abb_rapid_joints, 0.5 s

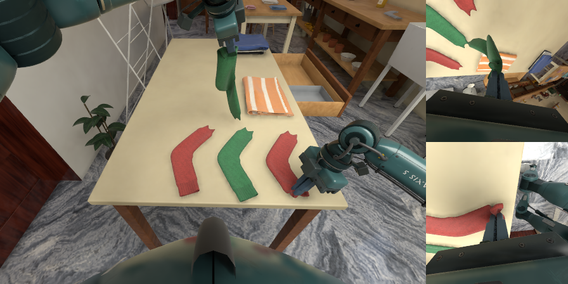R joints 29 56 -37 113 -102 88 -58, 382 -236 168, -5 32 -95, -99 -15 0, 3. L joints 111 3 -100 54 -84 64 -32, 650 -46 453, 51 -24 -83, 86 15 49, 3. Torso joints 378. Base. Head 0 46. Camera 110 0 638, 70 0 -72, 0 -100 0
T_ROB_R: MoveAbsJ [28.7,56.2,-36.9,113.0,-102.1,88.2,-58.1], vmax, fine, tool0;
T_ROB_R: g_MoveTo 2.9;
T_ROB_L: MoveAbsJ [110.9,2.5,-100.1,54.2,-83.5,64.2,-31.5], vmax, fine, tool0;
T_ROB_L: g_MoveTo 2.7;
Set_torso [377.7];
Set_base [0.0,0.0,0.0];
Set_head [0.1,45.8];

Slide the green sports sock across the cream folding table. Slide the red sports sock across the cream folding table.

T_ROB_R: MoveAbsJ [28.5,56.1,-37.0,112.8,-102.2,88.1,-58.2], vmax, fine, tool0;
T_ROB_R: g_MoveTo 1.0;
T_ROB_L: MoveAbsJ [110.8,2.5,-100.1,54.1,-83.5,64.2,-31.6], vmax, fine, tool0;
T_ROB_L: g_MoveTo 0.0;
Set_base [0.1,0.0,0.0];
Set_head [0.2,45.8];
